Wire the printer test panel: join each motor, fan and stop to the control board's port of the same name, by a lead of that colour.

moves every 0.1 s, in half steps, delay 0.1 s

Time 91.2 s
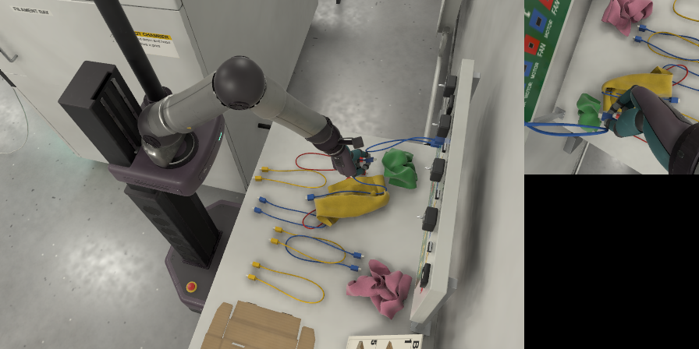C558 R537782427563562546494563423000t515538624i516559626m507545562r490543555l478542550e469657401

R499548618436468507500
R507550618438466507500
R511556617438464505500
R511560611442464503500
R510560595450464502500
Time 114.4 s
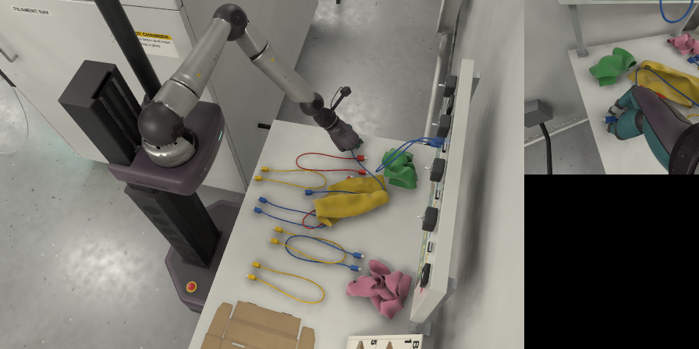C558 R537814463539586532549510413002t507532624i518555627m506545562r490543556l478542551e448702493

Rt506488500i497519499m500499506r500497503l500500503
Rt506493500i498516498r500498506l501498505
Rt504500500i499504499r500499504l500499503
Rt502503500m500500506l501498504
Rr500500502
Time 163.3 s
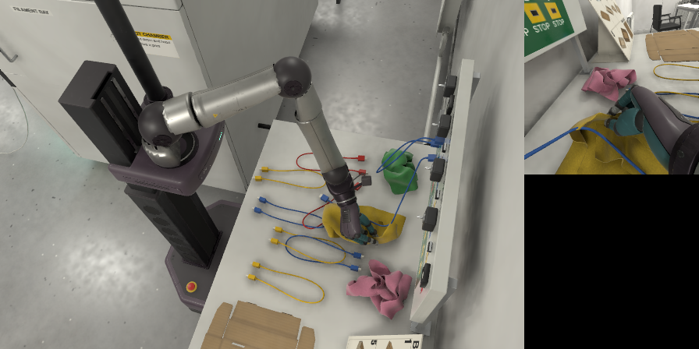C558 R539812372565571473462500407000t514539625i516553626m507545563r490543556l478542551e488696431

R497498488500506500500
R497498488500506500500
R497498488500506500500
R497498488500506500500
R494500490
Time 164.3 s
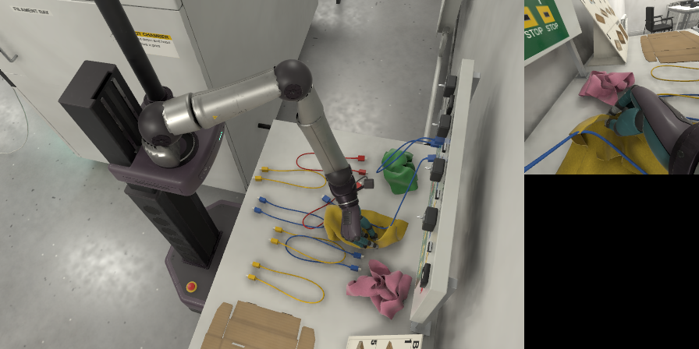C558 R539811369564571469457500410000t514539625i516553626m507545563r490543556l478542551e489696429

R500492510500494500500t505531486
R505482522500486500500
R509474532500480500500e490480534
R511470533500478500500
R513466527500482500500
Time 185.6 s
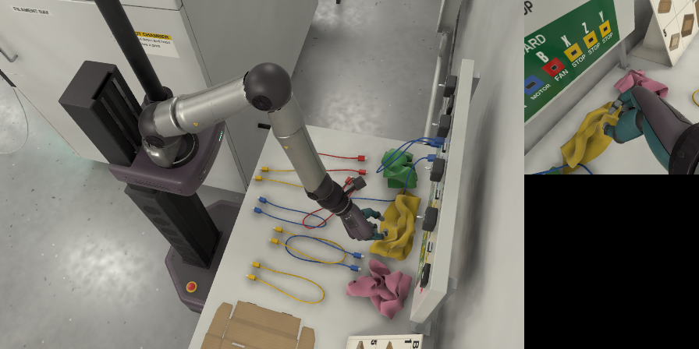C558 R543789377570565531512532406008t515531623i516565624m506543573r490540565l479539559e473664398

R500438552568520503500t501506499i501493499m500500499r500500499l500500499
R514440553568520501500t499492502i499506502m500500502r500500501l500500501
R524444555568520499500r500500501
R536450554570520497500
R548454554570520495500
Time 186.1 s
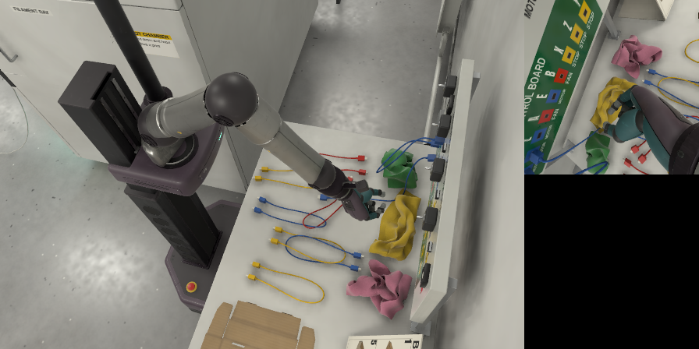C558 R545775390576545547499573432011t515528624i516566625m506543574r490540566l479539559e459657380

R560464555570518493500
R572472557568520491500t500499500
R578482556564520491500
R580488556558518491500
R574496553548514490500
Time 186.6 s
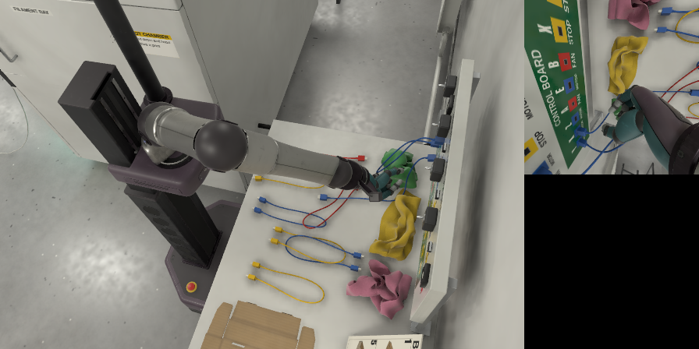C558 R559768402585516551496597476014t515526624i515567625m506543575r490540566l479539559e457673362

R568498551540512492500
R550500540528510493500
R529500525
hold
hold
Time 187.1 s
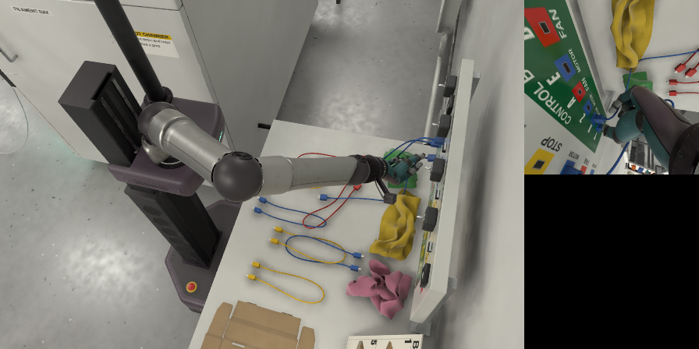C558 R571767410589501546499600500014t515526624i515567625m506543575r490540566l479539559e461686359

hold
hold
R510500504
R522500507
R528502509
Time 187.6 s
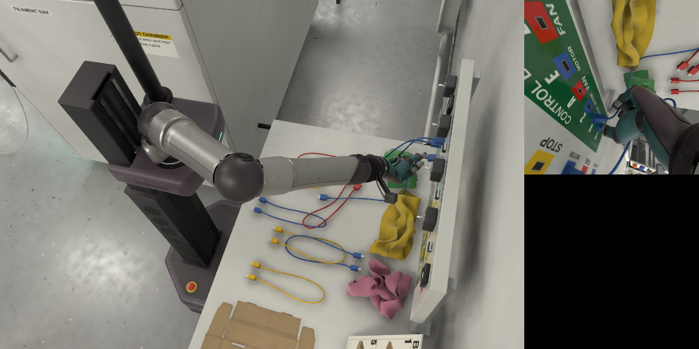C558 R573768411589500546500600500014t515526624i515567625m506543575r490540566l479539559e463686360

R526500509502500498500
R518500507
R512500505
hold
Rm500500499
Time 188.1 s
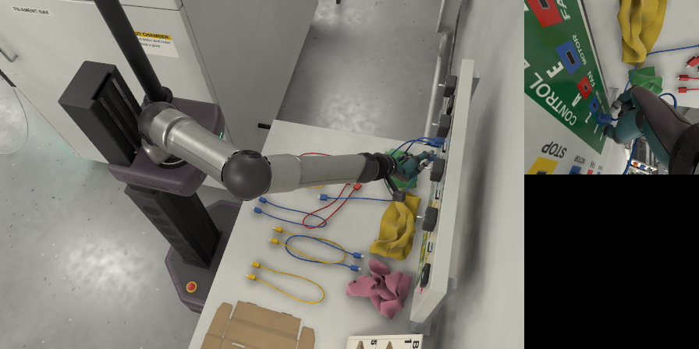C558 R577768412589499546500600501014t515526624i515567625m506544575r490540566l479539559e465688362

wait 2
Rt500505500i500495500
hold
Ri500495500
Rt500504500i500495500m500500501
Rt500504500i500495500
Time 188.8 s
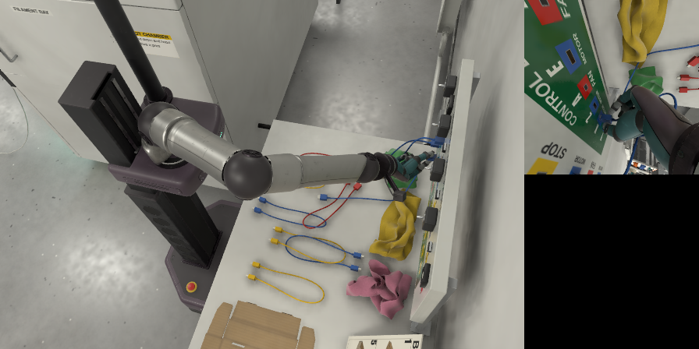C558 R577768413589499546500600501007t515531624i516562626m506544574r490540566l479539559e465688362

Rt500504500i500495500
Rt500499500i501494500
hold
Rt501510498i502490497m500500499r500500499
Rt502520494i503483492m500500497r500500497l500500497
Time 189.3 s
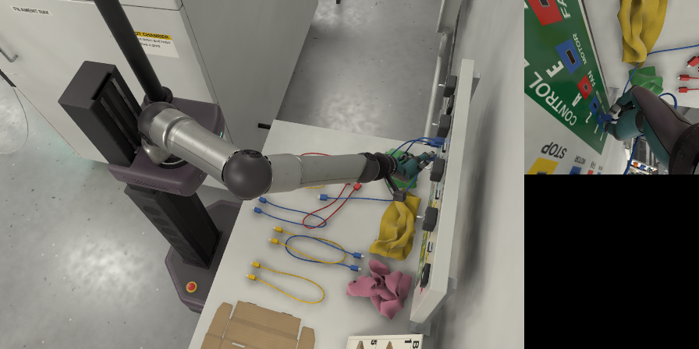C558 R577768413589499546500600501003t515532624i516556626m506544575r490540566l479539559e465688362

Rt502526491i504477489l501500497
Rm500500497r500500497
Rt503524491m500500497r500500497l501501498
R498498500m500500497l500500498
Rm500500497r500500497l500500498
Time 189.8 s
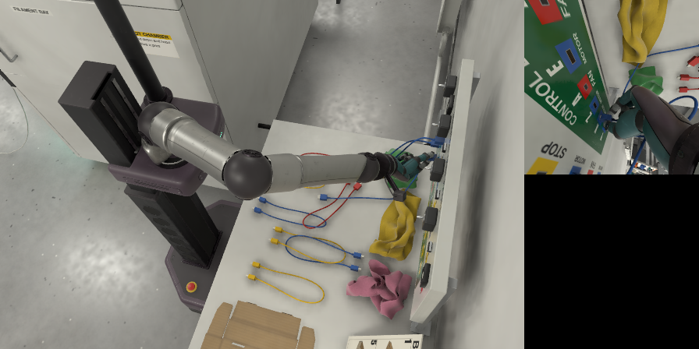C558 R577768413589499546500600501000t515535625i517556626m506544570r490540561l479540555e465688362

R496496502m500500497r500500497l500500498
R494494502
R490494504m500500497r500501498l500501498
R486494505
R482496507
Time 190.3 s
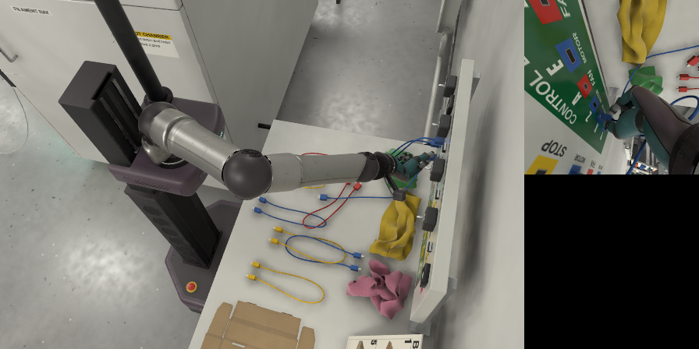C558 R577768413589499546500600501000t516535625i517556626m506545566r490541558l479540552e465687362

R474496505500500500500i504477489m500500497r499501499l500501499
R464498498
R463498482
R465500466r500501499
R472500457
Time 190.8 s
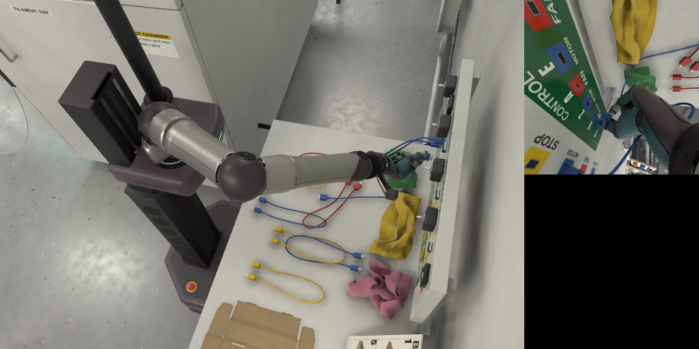C558 R571767412589499546500600501001t516535625i516555625m506545563r490542557l478541551e461687358

R476500453
R484498459
hold
R494498492
hold
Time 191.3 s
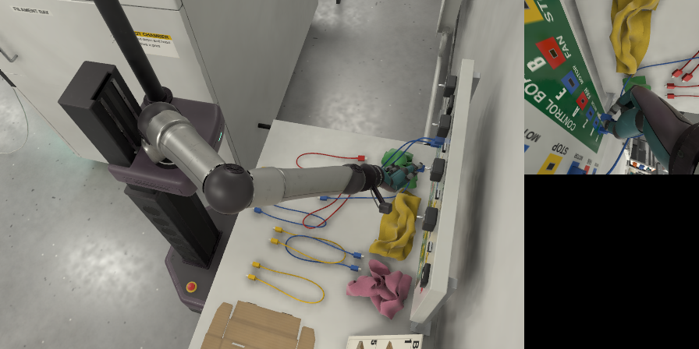C558 R568767404589499546500600501001t516535625i516555625m506545563r490542556l478541551e456687353

hold
hold
hold
hold
hold
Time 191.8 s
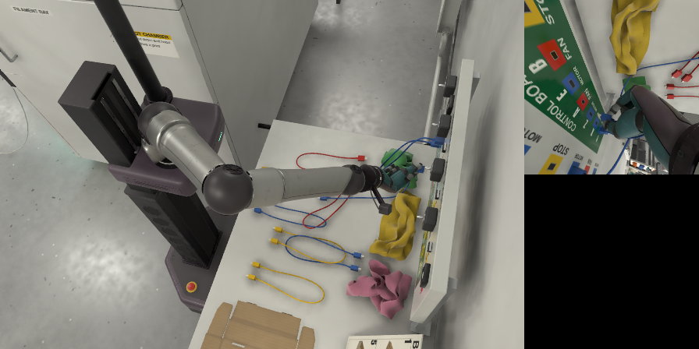C558 R568767404589499546500600501001t516535625i516556625m506545563r490542556l478541551e456687353

hold
hold
hold
R508500496496500502500
R520500493492498506500
R526498491
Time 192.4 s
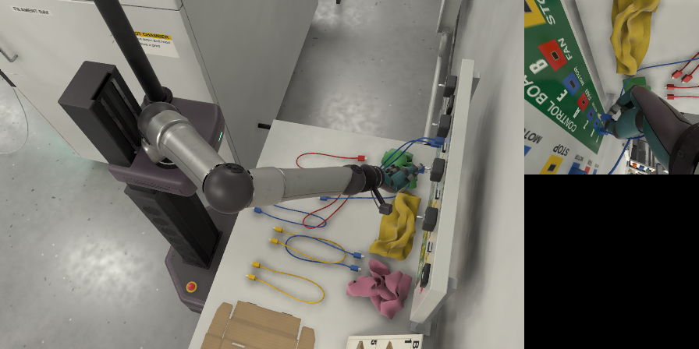C558 R569768403589501546499600499001t516535625i516556625m506545563r490542556l478541551e458685355

R522496493
R514498495
R510498494
R506498496
hold
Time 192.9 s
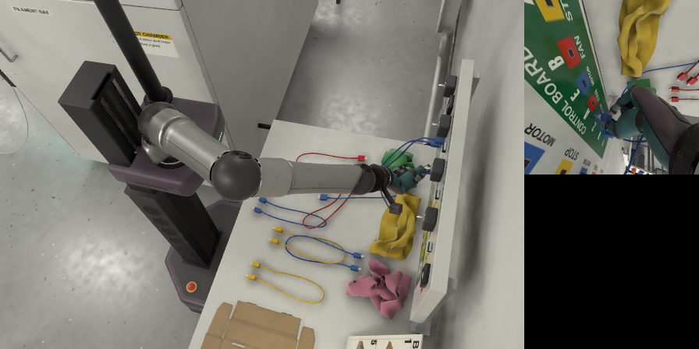C558 R573768402588503547498600497000t515535625i516555625m506545563r490542556l478541551e461684359

hold
hold
hold
R502498502496502506500
R502496502494502510500
R504494502489500512500
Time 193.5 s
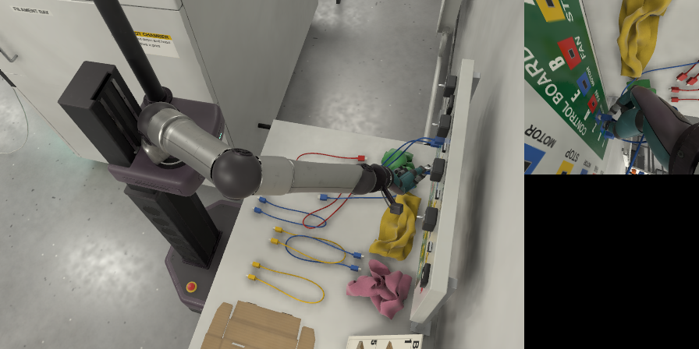C558 R573768402588506546495600495000t515535625i516555625m506545563r490542556l478541551e462681362

R502494498492500510500
R502496496498500504500
R502498496506500494500
R502502496511500486500
R502504496515500481500
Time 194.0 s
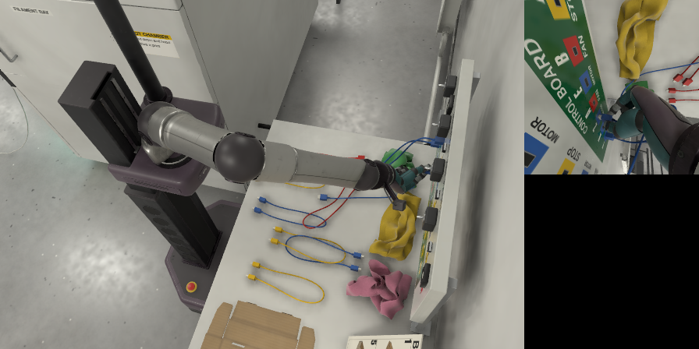C558 R573768402588507547494600495000t514535625i516555625m506545563r490542556l478541551e462680362

R504502498515500481500
R504500500513500487500
R504496502504500500500
R504492500496502510500
R504490500491502512500
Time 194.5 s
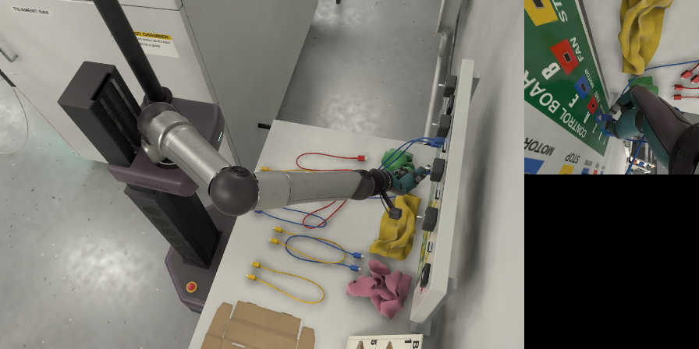C558 R573768402588500547499600502000t514535625i516555625m506545563r490542556l478541551e460688356

R504492498492502508500
hold
R504494498496500500500
hold
hold
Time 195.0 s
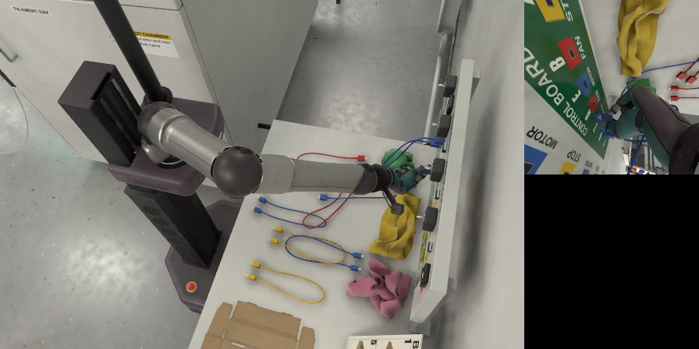C558 R573768402588505546496600498000t514535625i516556625m506545563r490542556l478541551e461682360

hold
R496498502
R486500503498500496500
R474500509
R466500510
R472498509
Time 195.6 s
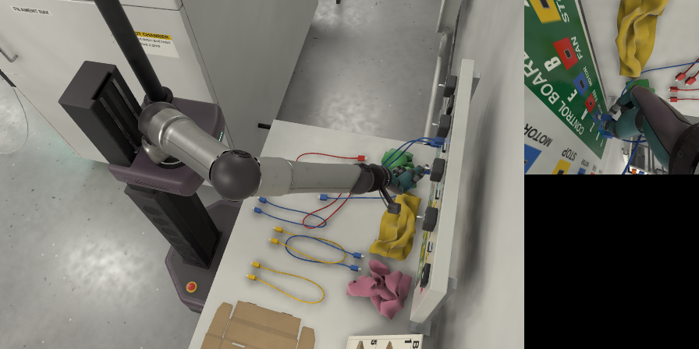C558 R570768403589504546497600497000t515535625i516555625m506545563r490542556l478541551e459683358

hold
hold
hold
hold
R506498500510500504500
R512498499518498507500
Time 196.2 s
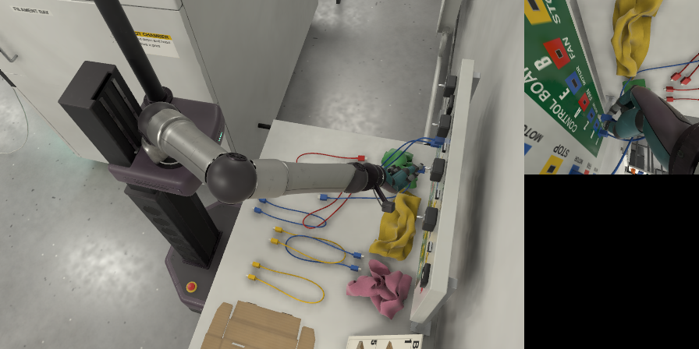C558 R568768404588504546498600497000t515535625i516555625m506545563r490542556l478541551e458683357

R518498497516498507500e510514502
R518498493e510514502
R516498495
R510498496
R506498496
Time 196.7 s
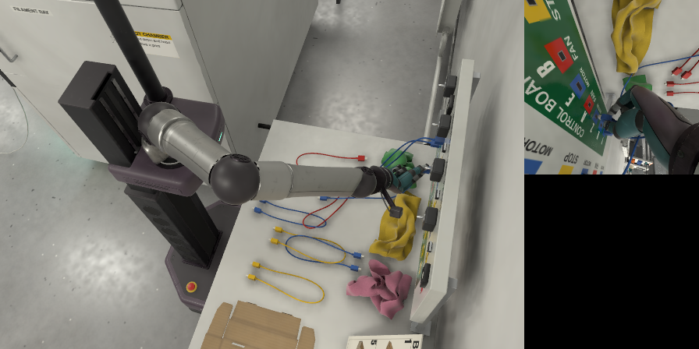C558 R572768403588503547494600505000t515535625i516555625m506545563r490542556l478541551e460685358

hold
hold
hold
R500498500
hold
hold
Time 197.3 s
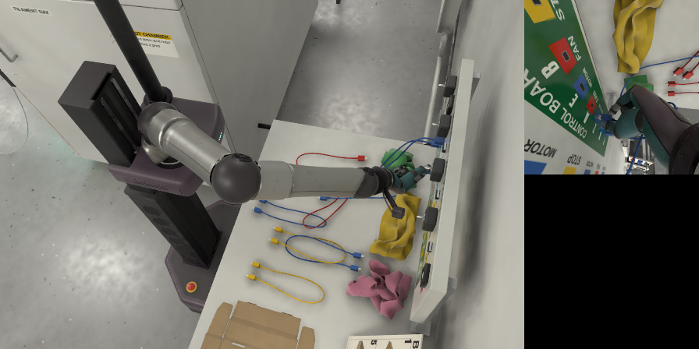C558 R573768403588503548494600505000t514535625i516555625m506545563r490542556l478541551e460685358

R494498502
R488498503
R476498507
R467498511
R474498507
hold
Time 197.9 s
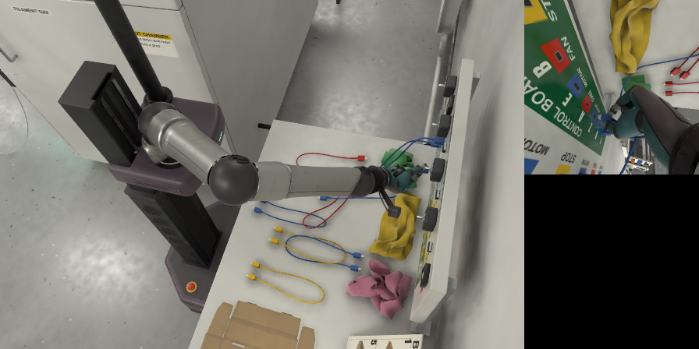C558 R569768404588503547494600505000t515535625i516555625m506545563r490542556l478541551e458684356

hold
R498498500
hold
hold
R506498494500502502500
R514496491
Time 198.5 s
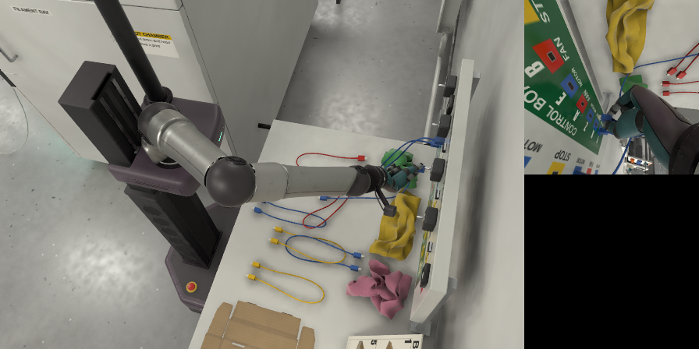C558 R569768404588503547494600505000t515535625i516555625m506545563r490542556l478541551e458684356

R521496489500502502500
R518496493
R516498495
R512498495
hold
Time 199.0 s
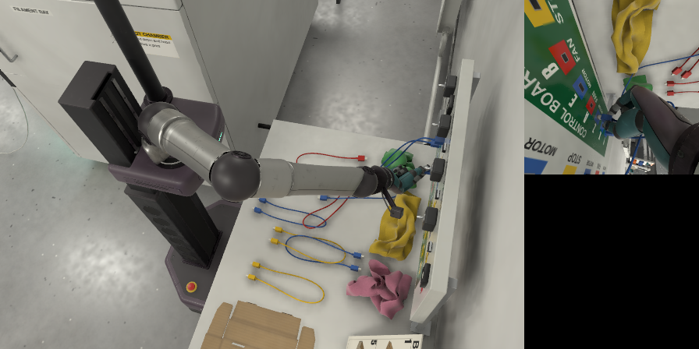C558 R573767402588504547493600505000t514535625i516555625m506545563r490542556l478541551e460684359

hold
hold
hold
hold
R502498502498500506500
R502496502494500510500
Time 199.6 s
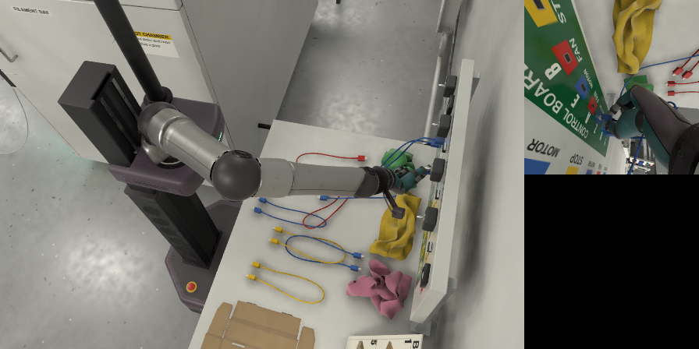C558 R573768402588505547492600505000t514535625i516555625m506545563r490542556l478541551e461683360

R502494500491500512500
R502494498491500512500
R502496496498500504500
R502498496504502494500
R502504494511502484500
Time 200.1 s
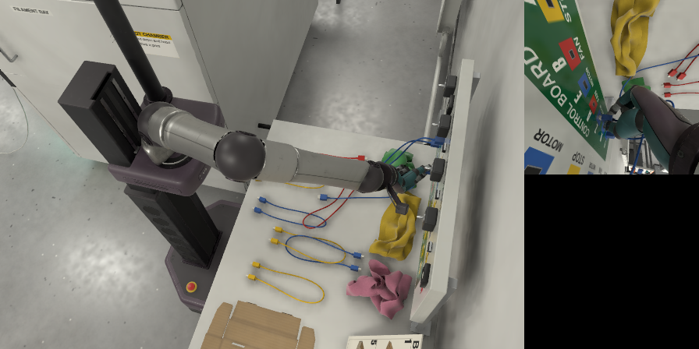C558 R573767402588511547487599502000t513535624i516556625m506545563r490542556l478541551e463678365

R502504496515502481500
R502502498515500483500
R504500500513500489500
R504496500504500500500
R504492500496500510500
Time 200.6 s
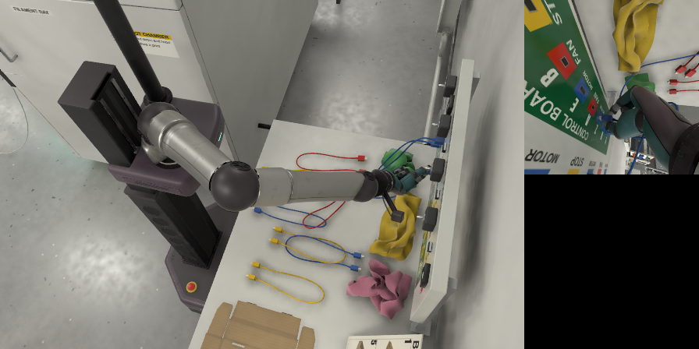C558 R573768402588498547496599510000t513535624i516556625m506545563r490542556l478541551e459690355

R504490498491500512500
R504492498492502508500
hold
hold
hold
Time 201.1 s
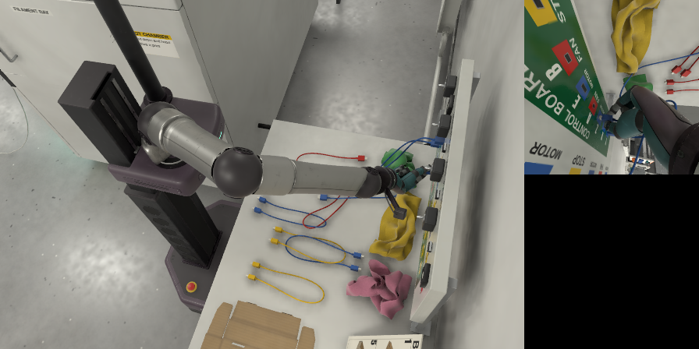C558 R573767402588505546491599506000t513535624i516556625m506545563r490542556l478541551e462683360

hold
hold
R506494496500500502500
R510492496
R512492495500500504500
R514494493
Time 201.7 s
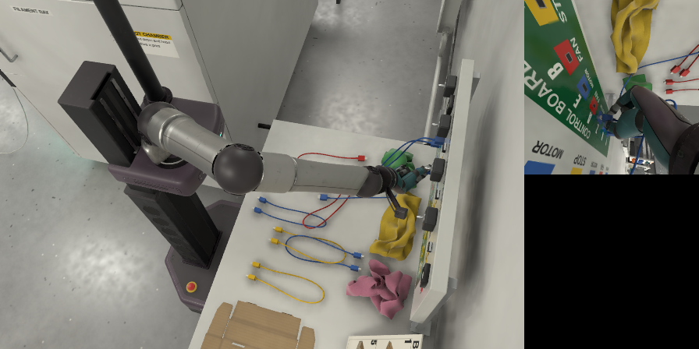C558 R574767402588507547489599507000t513535624i516556625m506545563r490542556l478541551e462681362

R516494493
R516492493500502500500
R516492493
R512494495
R504496496498502496500
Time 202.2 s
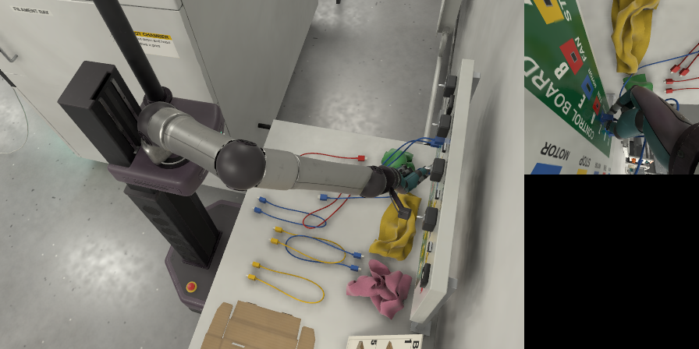C558 R575767401588508547487599507000t512536624i516556626m506545563r490542556l478541551e464681363

R500498498498502494500
R500498500
R500498498498500496500
hold
hold
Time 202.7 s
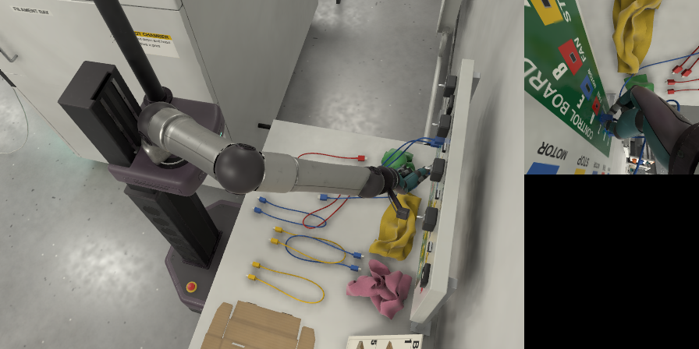C558 R575767401588506547490599506000t513536624i516556626m506545563r490542556l478541551e463682362

hold
R508494496500500502500
R514492495502500504500
R516492493502502508500
R516492493502502506500
R516492495500502498500
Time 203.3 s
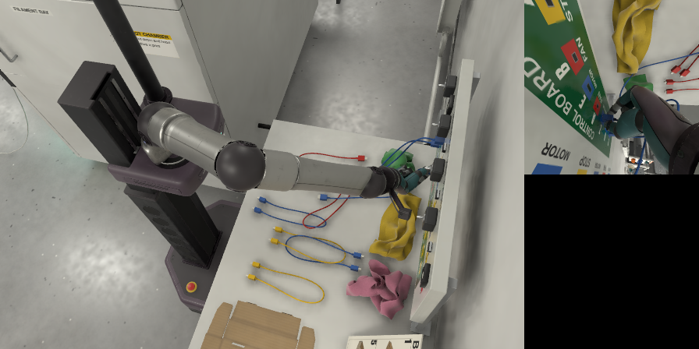C558 R575767401588509547486599507000t511536624i516556626m506545563r490542556l478541551e464680364

R514494495498502490500
R514494495498502492500
R512494497498502498500
R504496500498502500500
R498498502498502496500
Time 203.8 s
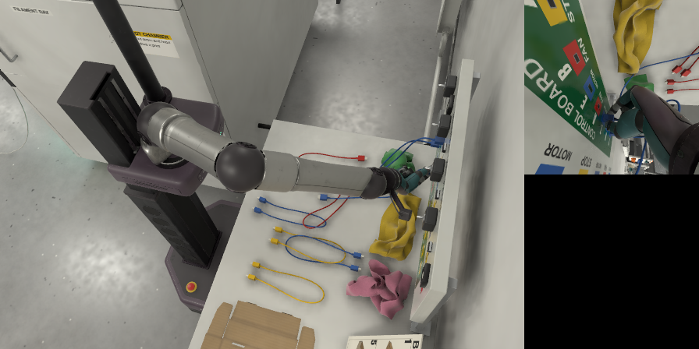C558 R575767401588508547488599507000t511537624i516557626m506545563r490542556l478541551e464681363

R496498502
hold
hold
hold
R500498500t505520492i504479491r500501500
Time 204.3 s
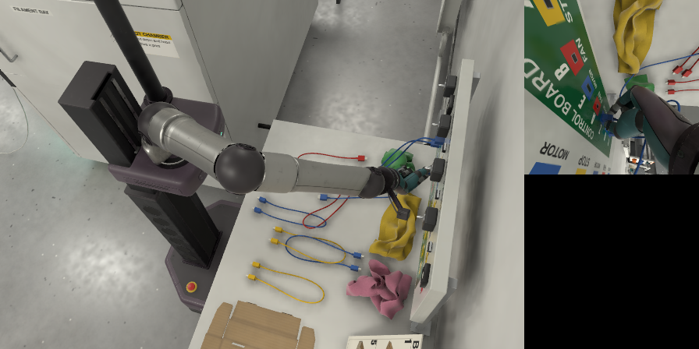C558 R575767401588506547490599506000t512536624i516557626m506545563r490542556l478541551e463682362

Rt504508497i502491496m500500502r500498502l500500502
Rt503495500i500505499m500499508r500499505l501497505
Rt503491501i499510500m500499510r500498509l500498505
Rt503490501i499511500m500499508l500499503
Rt501493500m500500505l500500502
Rt500497500i499502500m500500502l501500502
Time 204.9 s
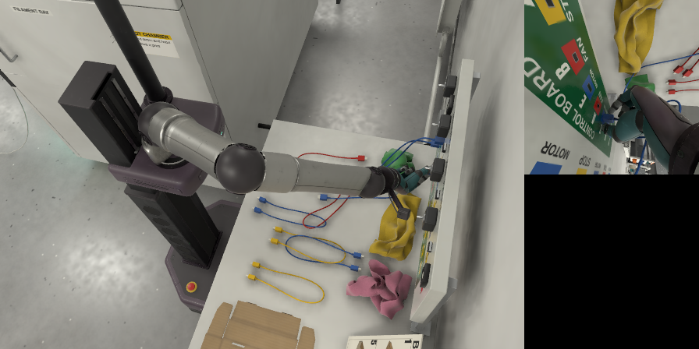C558 R575767401588506547490599506014t515526624i515568625m507543574r490540565l478539557e463682362

Rm499500500
Ri500499500m500500499l500500502
Rt500501500
R492498492l500500501
R481498477
R464500460
R448502450
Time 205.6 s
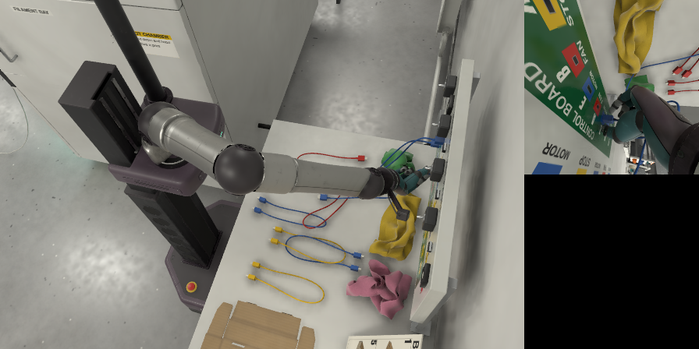C558 R574767399588506546490599506014t515526624i515567625m507544574r490540566l478539559e460682359

R432502451492500500500
R417500466480502499500
R401504484464504500500
R380512497448506502500
R370520496438508505500
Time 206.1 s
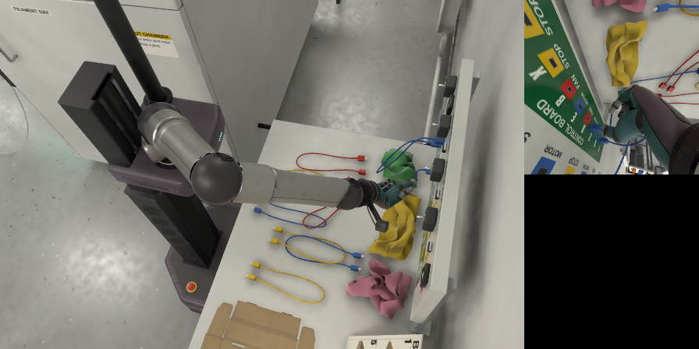C558 R557768391589512544490599493014t515526624i515567625m507544574r490540566l478539559e450672356

R374528490432508507500
R389532479431510511500e539414618
R407536468431510513500e560436633
R424536457431510517500
R436540447431510519500
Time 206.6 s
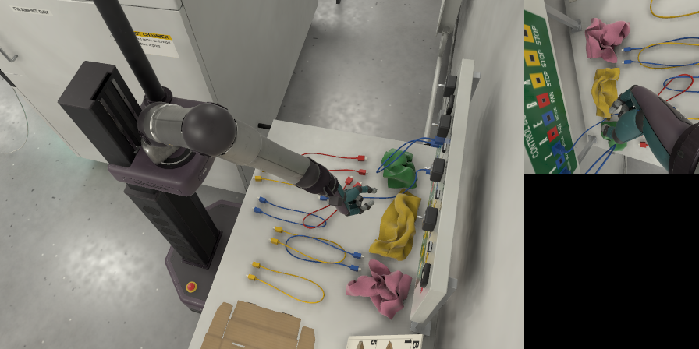C558 R532776387589536526482583447014t515526624i515567625m507544574r490540566l478539559e457656379

R447542442431508523500
R453548440433508525500
R459556442435506527500
R460566446435504531500
R462570458441502531500
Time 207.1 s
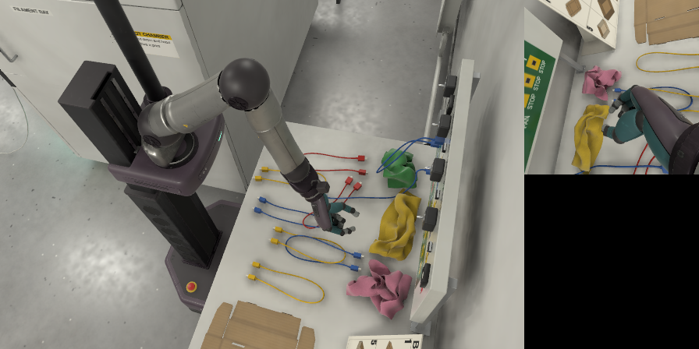C558 R521788373581558499468543416014t515526624i515567625m507544574r490540566l478539559e474663401

R463570470447500530500
R469568483457498526500
R478564491465496522500
R488550495477498517500
R494532500488498509500
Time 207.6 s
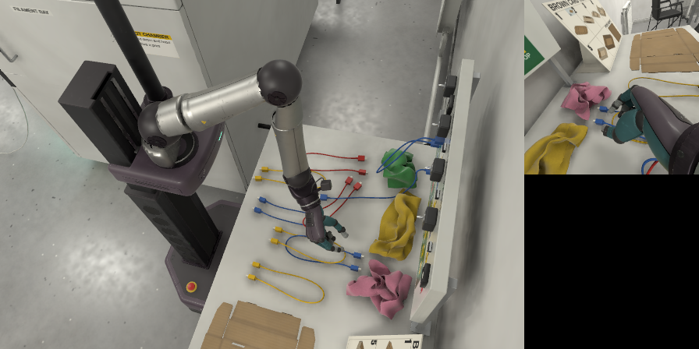C558 R514803367568569477464505407014t515526624i515567625m507544574r490540566l478539559e485682414

R496514500494500504500
hold
hold
hold
R523508487500494500500
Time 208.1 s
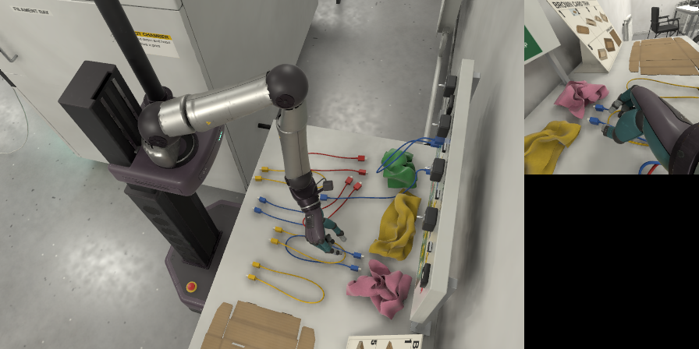C558 R514806367566570475464500407014t515526624i515567625m507544574r490540566l478539559e486685415

R545516476500490500500
R553522470500488502500
R545524476500490502500
R527526487
R510528494
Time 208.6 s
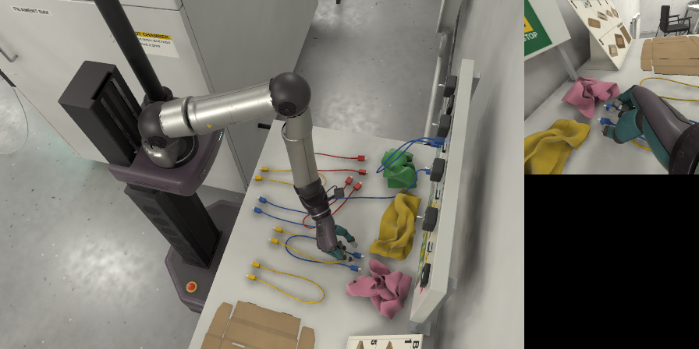C558 R523811363567571479471499404014t515526624i515567625m507544574r490540566l478539559e488690412

R500526498502498498500
R498520498
R498512498
R498504500500500500500
hold
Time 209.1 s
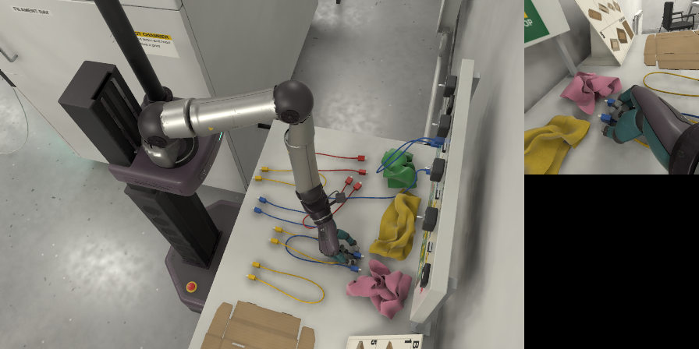C558 R523815362568571480471500404014t515526624i515567625m507544574r490540566l478539559e489694411

hold
hold
Rt500505500i500496500
hold
Rt500505500i500496500
Rt500504500i500496500
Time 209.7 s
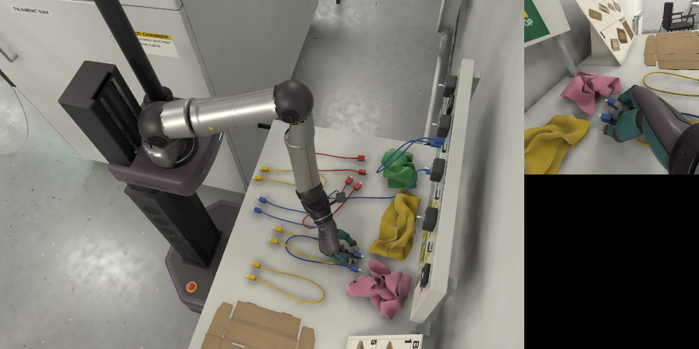C558 R523815363568571480471500404008t515531624i515564625m507544574r490540566l478539559e489694411

Rt500504500i500496500
Rt500504500i501495500
Rt500504500i501495500
Ri500499500
Rt501508497i501493497m500500499
